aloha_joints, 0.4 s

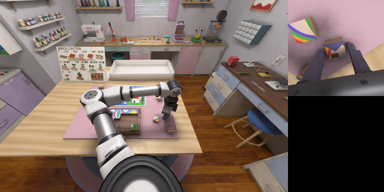R joints -37 88 89 123 91 92 33, 605 -171 41, 0 0 -100, 87 -50 0, 46. Torso joints 644. Base. Camera 251 -5 578, 70 -5 -71, -7 -100 0
[-0.637, 1.543, 1.556, 2.154, 1.588, 1.599, 0.572, 0.42, 0.644, 0.000, 0.000, 0.000]

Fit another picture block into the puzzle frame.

[-0.637, 1.541, 1.560, 2.154, 1.591, 1.597, 0.573, 0.27, 0.644, 0.000, 0.000, 0.000]
